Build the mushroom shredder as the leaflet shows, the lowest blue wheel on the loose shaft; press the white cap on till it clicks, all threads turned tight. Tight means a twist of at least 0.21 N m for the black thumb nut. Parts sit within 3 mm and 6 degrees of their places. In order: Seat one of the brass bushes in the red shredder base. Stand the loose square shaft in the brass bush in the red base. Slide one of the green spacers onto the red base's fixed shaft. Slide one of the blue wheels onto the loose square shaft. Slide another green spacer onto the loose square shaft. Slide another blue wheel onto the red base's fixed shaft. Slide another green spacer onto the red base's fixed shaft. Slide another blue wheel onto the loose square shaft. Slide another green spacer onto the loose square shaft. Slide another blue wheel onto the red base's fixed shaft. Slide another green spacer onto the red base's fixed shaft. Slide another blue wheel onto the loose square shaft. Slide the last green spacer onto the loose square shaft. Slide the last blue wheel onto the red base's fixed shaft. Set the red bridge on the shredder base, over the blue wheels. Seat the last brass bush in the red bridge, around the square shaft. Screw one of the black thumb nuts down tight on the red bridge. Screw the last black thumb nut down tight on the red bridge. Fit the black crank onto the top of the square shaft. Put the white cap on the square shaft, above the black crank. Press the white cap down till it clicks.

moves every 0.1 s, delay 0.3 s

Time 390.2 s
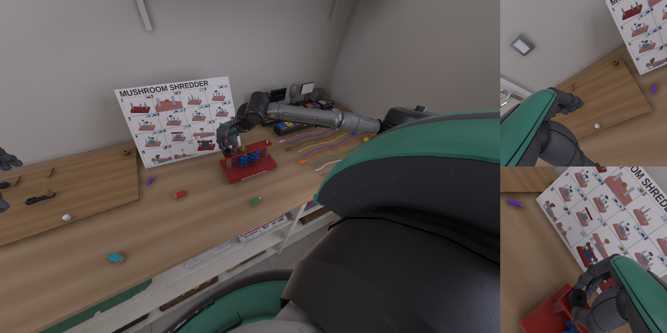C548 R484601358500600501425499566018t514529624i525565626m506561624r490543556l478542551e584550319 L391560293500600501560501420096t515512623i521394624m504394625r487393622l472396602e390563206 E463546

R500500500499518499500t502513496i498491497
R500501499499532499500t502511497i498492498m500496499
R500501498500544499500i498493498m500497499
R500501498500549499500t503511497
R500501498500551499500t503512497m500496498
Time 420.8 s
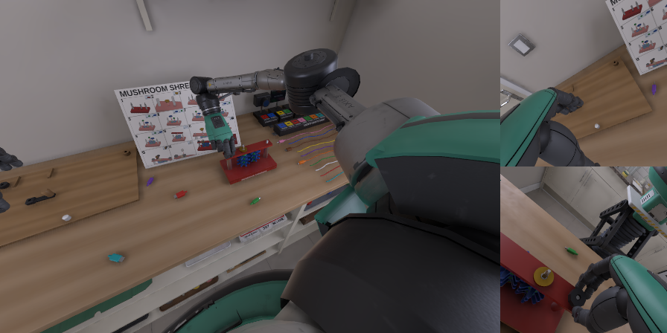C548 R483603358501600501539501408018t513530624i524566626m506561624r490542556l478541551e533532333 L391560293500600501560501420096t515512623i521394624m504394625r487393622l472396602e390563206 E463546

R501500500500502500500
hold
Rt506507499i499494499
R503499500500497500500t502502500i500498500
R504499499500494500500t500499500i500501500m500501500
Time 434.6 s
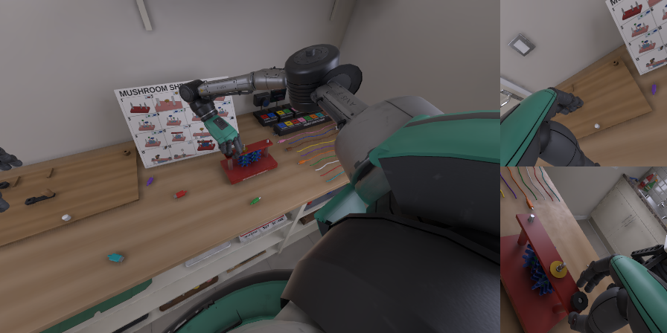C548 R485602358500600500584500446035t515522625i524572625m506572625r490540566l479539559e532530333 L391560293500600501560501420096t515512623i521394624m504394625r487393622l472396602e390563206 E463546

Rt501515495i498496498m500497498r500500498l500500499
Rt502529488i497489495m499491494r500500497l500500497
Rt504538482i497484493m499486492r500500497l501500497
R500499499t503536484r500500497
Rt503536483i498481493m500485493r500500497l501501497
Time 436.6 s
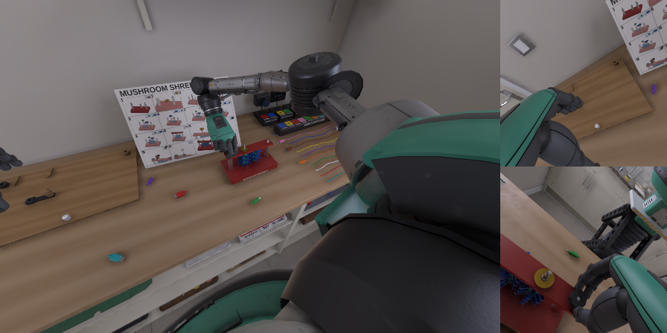C548 R485602357500600500550500413016t511530624i525563625m507560624r490541556l478542551e534533333 L391560293500600501560500420096t515512623i521394624m504394625r487393622l472396602e390563206 E463546

R501498499500505500500t513537483m500489495
R501498499500505500500
R501498499500505500500t514537482i496481493
R501498499500505500500
R501498499500505500500
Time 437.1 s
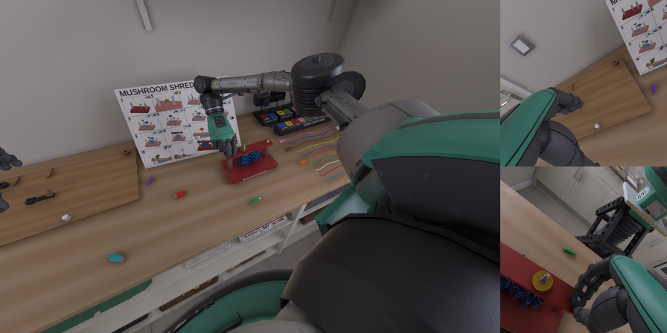C548 R485602357500600500542500409016t511531624i524564625m505559623r490543556l478542551e535533333 L391560293500600501560500420096t515512623i521394624m504394625r487393622l472396602e390563206 E463546

R501498499500505500500
R501498499500505500500
R501498499500505501500t515537482i497480492m501490495
R501498499500505501500
R501498499500505500500
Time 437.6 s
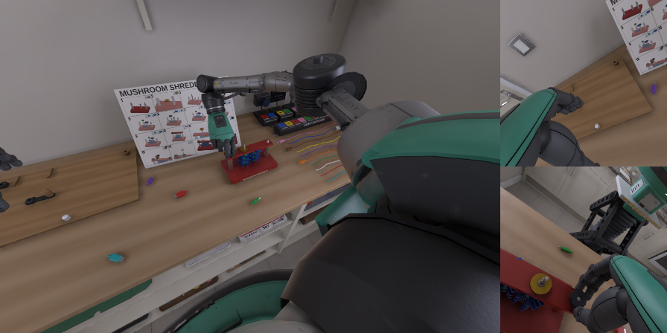C548 R485602357500600500535500406016t511531624i523564625m505559623r490543556l478542551e536533333 L391560293500600501560500420096t515512623i521394624m504394625r487393622l472396602e390563206 E463546

R501498499500505500500
R502499499500505500500
R504499500500506500500t513536482i499479492m499495498
R505498500500509500500
R505498500500512500500i499478491m500498500
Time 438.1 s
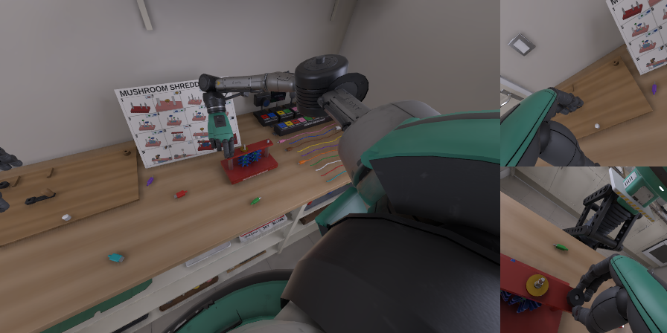C548 R484602357500600500528500404014t514531624i521565625m506555622r490543556l478542551e537533333 L391560293500600501560500420096t515512623i521394624m504394625r487393622l472396602e390563206 E463546

R505499500500513499500
R505499500500513499500
R505499500500513499500
R506498499500513500500t515535482i494477490
R506498499500508500500
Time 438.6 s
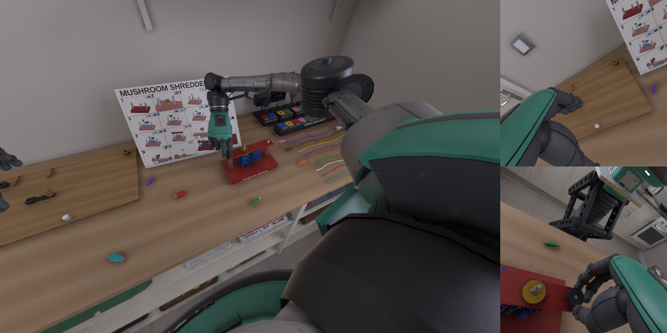C548 R484602357500600500510500401012t513532623i526564625m506554622r490543556l478542551e540534334 L391560293500600501560500420096t515512623i521394624m504394625r487393622l472396602e390563206 E463546

hold
hold
hold
R510498498500498499500t512525489i500485494m500496497
R512499498500495499500t504509498i500495499m500499500
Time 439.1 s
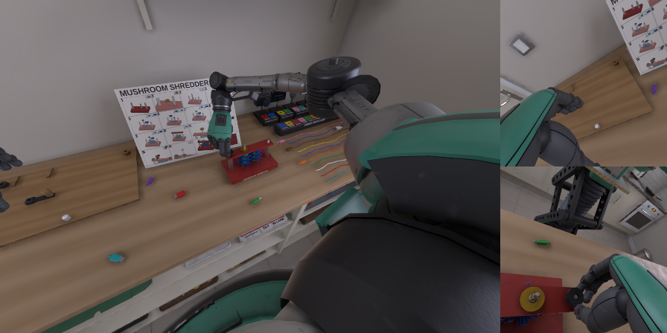C548 R484602357500600500497500400009t512534623i521564625m506553622r490543556l478542551e544534333 L391560293500600500560500420096t515512623i521394624m504394625r487393622l472396602e390563206 E463546

R511499499500493499500t500499500i500501500m500502501
R509499499500489499500m500503501
R508499499501473499500t501499500i500501500m500504501
R508500499501456500500t501499500i500501500m500505501e478494499
R508499499501448499500t502494500i500505500m501512502r500499501l500499501e480491498
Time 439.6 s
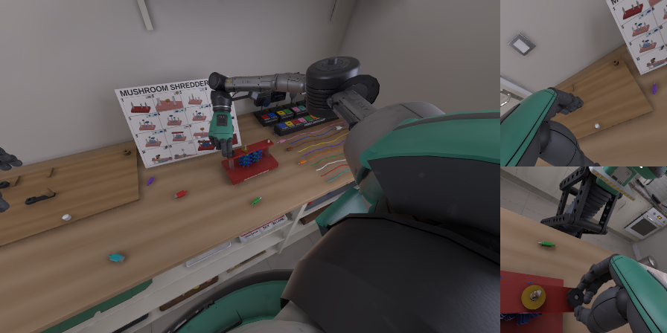C548 R485602357500600500505500400012t511532623i520566625m506553621r490543556l478542551e543534334 L391560293500600501560500420096t515512623i521394624m504394625r487393622l472396602e390563206 E463546

R508499499501446499500t502491500i502509500m501520504r500499502e487489498
R507499500501446499500t502492501i503509500m502522504r500498506l501498505e492483498
R504498500501446499500t502496501i502503500m501515503r500499504l501499504e496478498
R502499500501447499500i501498500m500502501l501498504
R500498499500447499500i501496500m500496500r500498503l501499503
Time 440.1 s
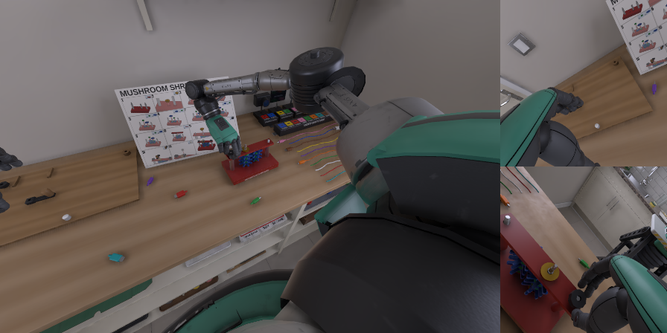C548 R487602357499600500578501438031t513524623i522574625m506567624r490542557l478541552e534531334 L391560293500600501560500420096t515512623i521394624m504394625r487393622l472396602e390563206 E463546

R501498499500447499500i501496500r500498503
R503499500501447500500m500498500r500499503l500500502
R503500500501448500500
R503500500500448499500r500501502
R503500501500447499500l500501501e542500497
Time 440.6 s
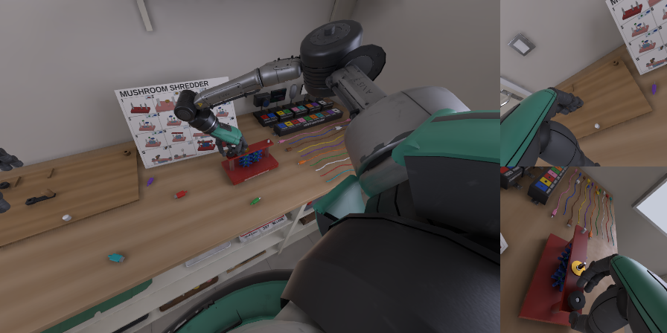C548 R487602356500600500594500534035t515522624i524572625m507572625r490539563l479538558e538522333 L391561293500600501560500420096t515512623i521394624m504394625r487393622l472396602e390563206 E463546

R502500500500451500500e549512496
R502500500500470500500 Le500500500
R502499501501489500500
hold
hold
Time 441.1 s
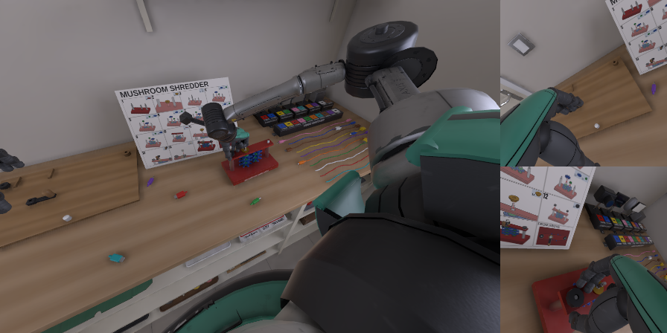C548 R488603356500600499529501596035t515522624i524572625m507572625r490540566l479539559e558522332 L391561293500600501560501420096t515512623i521394624m504394625r487393622l472396602e390564206 E463546

hold
hold
hold
R501500500
hold
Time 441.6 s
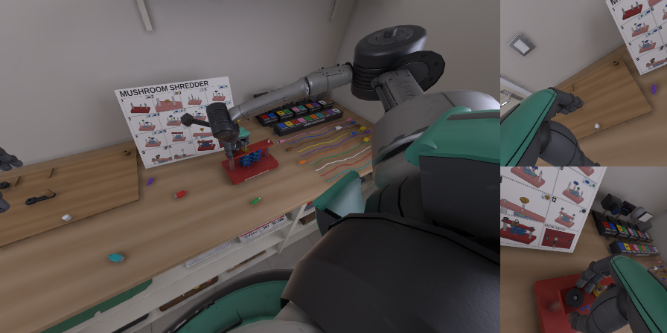C548 R488602356500600500525500597035t515522624i524572625m507572625r490540566l479539560e562522331 L391560293500600501560500420096t515512623i521394624m504394625r487393622l472396602e390563206 E463546

hold
R500500500
hold
R499500500500502500500t500506500i500495500m500494500
R495501500500505500500t500511500i500489500m500489500
R494501500499517500500t501504500i499499500m500498500
R495500500499536500500t501507498i499497499m500497499r500500498l500500498e465501506
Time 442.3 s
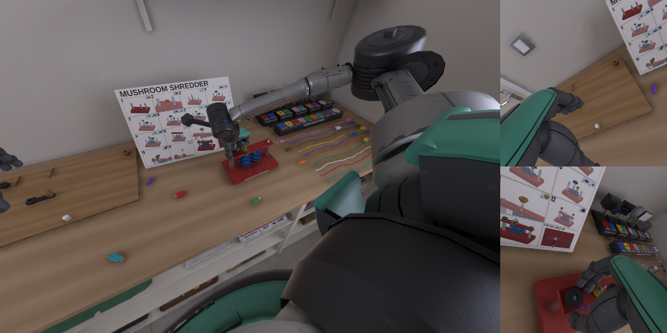C548 R488602356500600500525500597034t515522624i524572625m507572625r490540566l479539560e561522331 L391560293500600501560501420096t515512623i521394624m504394625r487393622l472396602e390563206 E463546

R496499500500550501500t503511497i499496498m499498498r500500497l501500497e458503505
R496499499500555500500t502511497r500500497
R497500500500555500500i499494499m500496499r500500497l501501497
R497499500500555500500t504507498i499495499m500496499r500500497e467506499
R498499500499555500500t506507499i499494499m500495499r500500497l500500498e472504498
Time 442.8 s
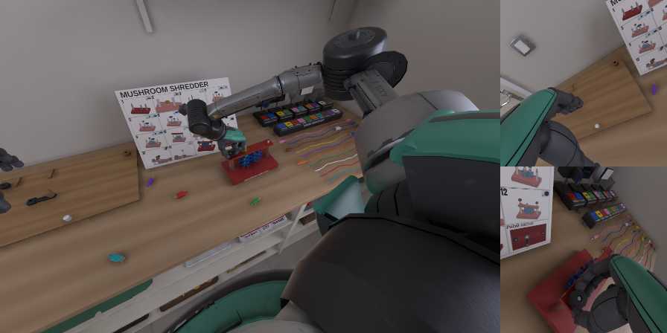C548 R486603356499600500574501567021t512529624i524566625m506564624r490540563l479539557e548523333 L391561293500600501560501420096t515512623i521394624m504394625r487393622l472396602e390563206 E463546

R497499500499555500500i499493498m500495498r500500497l500500498e478502497
R497500500500555501500l500500498
R497500501500555501500t506507498r500501498l500501498
R497500501499555501500
R497500502499556500500e510508501
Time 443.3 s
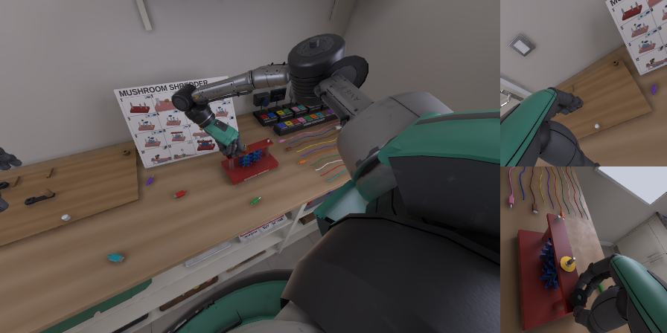C548 R485602357500600500596500471019t512531623i525567625m506565625r490540559l479540554e532526333 L391560293500600501560501420096t515512623i521394624m504394625r487393622l472396602e389563206 E463546

R498500503500556500500t506506499i497490498m500498500r499501499l500501499
R499500504500555501500
R501500504500543501500m500499500l500501499
R503500504499522501500t506505499i499490497r500501499
R503500502
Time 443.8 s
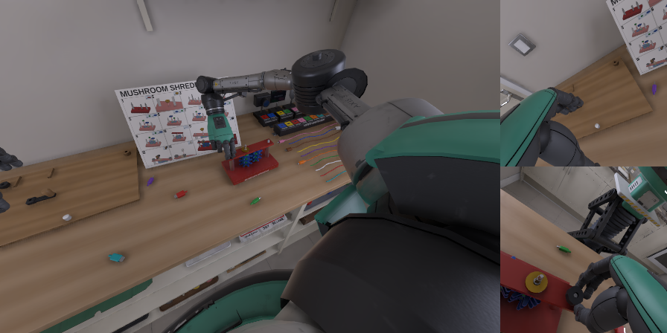C548 R484603357501600501524500403014t513534623i524567625m506561624r490541557l478541552e536532334 L391560293500600501560501420096t515512623i521394624m504394625r487393622l472396602e390563207 E463546

Ri499491498m500499500r500502499
Rt507505499
R506500502501498500500t503502500i499496499r499500500
R510500501501496500500t499500500i500500499m500501500r500499500
R511500501501494499500t500499500i500501500m500502500
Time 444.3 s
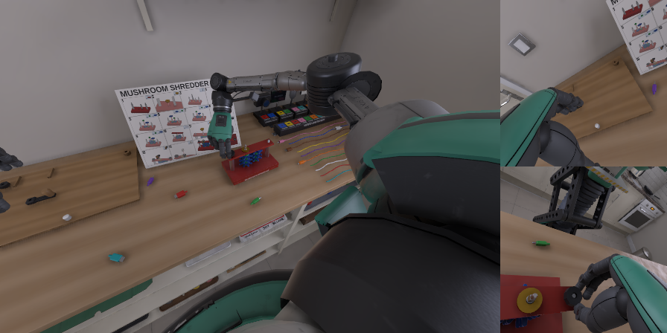C548 R484603357500600500495500400012t513535623i524565625m506559623r490543556l478542551e543533334 L391560293500600501560500420096t515512623i521394624m504394625r487393622l472396602e390563206 E463546

R509500501501492499500t503498500i500501500m500503500
R506500501500483500500t505499500i500501500m500503500
R505500500500470500500t505499500i500502500m500503500
R504500500501462499500t506492501i500508500m500509501r500500503l501498502
R503500500501460499500t507490501i500506500m500510501r500499503l500499503e481493498
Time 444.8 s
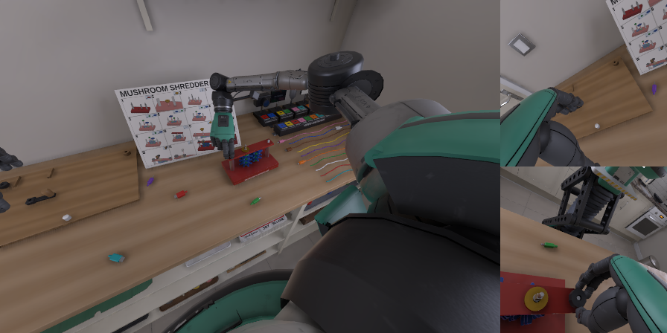C548 R486603357500600501507501400019t508531623i523567626m506562624r490542556l478542551e544532334 L391560293500600501560500420096t515512623i521394624m504394625r487393622l472396602e390563206 E463546

R502500499501459500500t507490501i500503500m500510501r500498507l501498505
R501499499501459500500t502496501m500503501l500499504
R500499499500469499500t499500500r500500504
R500500499500485499500m500498500r500500502l500500502
Rr500500502
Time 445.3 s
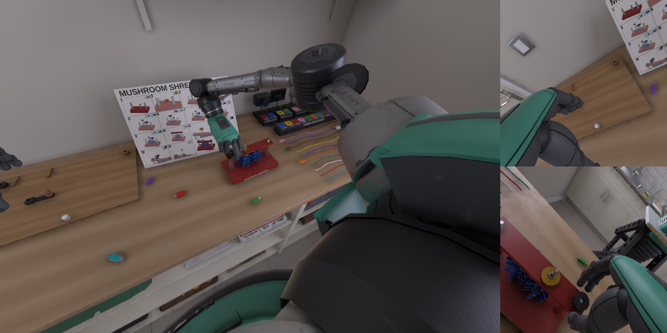C548 R487602357499600501571501429040t517519624i523574625m506575625r490540561l479540555e535530333 L391560293500600501560500420096t515512623i521394624m504394625r487393622l472396602e390563206 E463546

Rr500500502l500500502
hold
R499499499t500505500i500494500m500495500l501499501
R497499498t500511500i500488500m500489500
R497499498499500500500t500511500i500487500m500488500
Rt500505500m500491500
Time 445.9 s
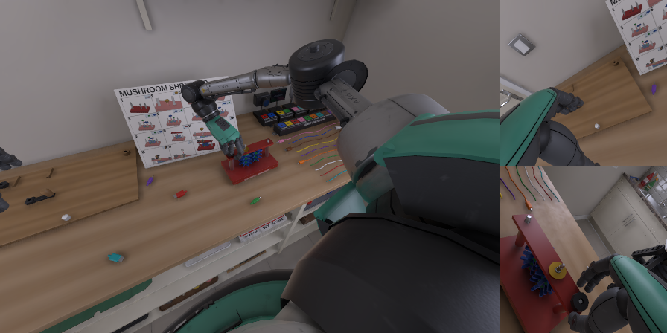C548 R487602357500600501584501446037t515521624i523573626m506573625r490540566l478540559e533528333 L391560293500600501560501420096t515512623i521394624m504394625r487393622l472396602e390563206 E463546

Rt500509497i499496498m500499498r500500499
Rt502523491i498490495m500495495r500500497l500501498
Rt504536484i497483493m499489493l501500497
R500500500i497482493r500500497l501500497
Rt505535484i497479492m499486494r500500497l501500498
